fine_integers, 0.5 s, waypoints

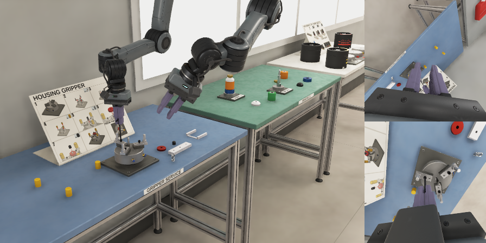R 365 -339 173, 0 0 -100, -15 99 0, 4. L 651 -19 346, 5 -57 -82, 32 -77 55, 22. Base. Camera 1638 402 727, -87 -33 -36, -35 94 -1
36507,-33852,17332,2358,-31308,-48,443,65051,-1857,34582,24980,4359,-723,2250,0,0,0

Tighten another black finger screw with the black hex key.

36453,-33855,16933,-6633,-30775,-99,411,65037,-1862,34577,24982,4361,-716,2250,4,-2,-1
